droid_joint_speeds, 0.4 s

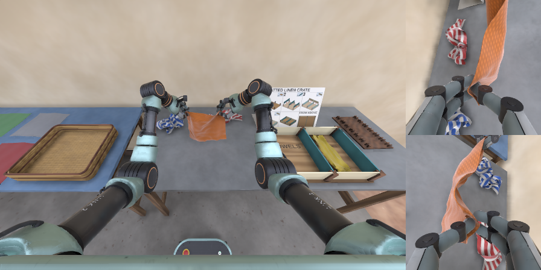R joints 48 -2 71 32 -93 -11, 703 -94 277, 35 56 -75, 83 19 53, 0, tips 0 -6 141, 12 8 144, -12 9 145. L joints 46 -6 75 21 -93 10, 702 87 270, 41 -45 -79, -91 -11 -41, 0, tips 0 4 146, 12 -4 147, -12 -4 148. Torso joints 752. Base. Head 0 48. Camera 132 0 732, 67 0 -74, 0 -100 0

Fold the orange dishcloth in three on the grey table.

[0.00, -0.01, 0.00, -0.03, -0.01, -0.07, 1.00, 0.000, 0.000, 0.000, 0.000, 0.000, 0.000, 0.000, 0.000, 0.000, 0.03, -0.03, -0.02, -0.09, -0.03, -0.21, 1.00, 0.000, 0.000, 0.000, 0.000, 0.000, 0.000, 0.000, 0.000, 0.000, 0.000, 0.000, 0.000, 0.000, 0.00, 0.00]
